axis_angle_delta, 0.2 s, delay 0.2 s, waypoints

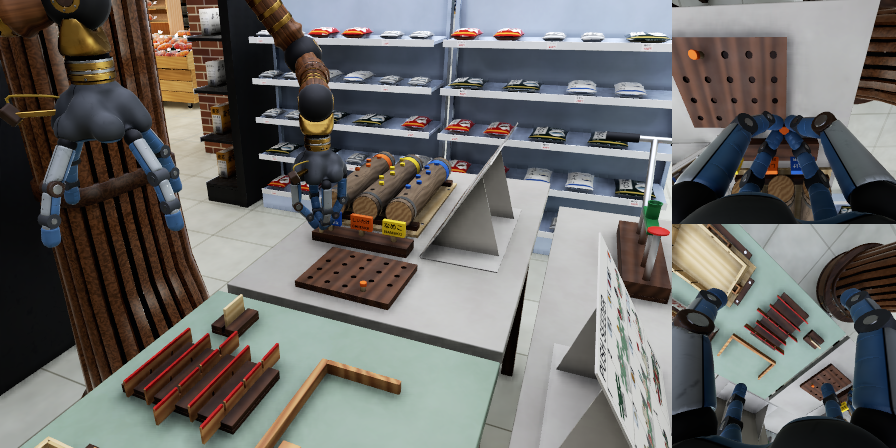R 474 -422 339, 0 0 -100, 0 100 0, 195, tips 0 -110 179, 109 0 179, 0 109 179, -109 0 179. L 507 94 116, 1 -1 -100, -68 -73 -1, 10, tips 0 15 179, 14 0 179, 0 -15 179, -15 0 178. Base. Camera 1100 -882 621, -45 79 -41, 87 48 -2

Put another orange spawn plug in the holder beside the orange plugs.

right position: 0.0 -0.1 0.0; rotation: -0.72 -0.65 -0.24 0.1
left position: -2.4 9.3 3.2; rotation: 0.48 0.88 -0.06 0.9; gripper: 0.0; thumb: 0.0 -0.8 -0.4; index: -1.2 0.0 -0.7; middle: 0.1 1.3 -0.7; ring: 1.1 0.0 -0.6
base: -0.1 0.0 0.0
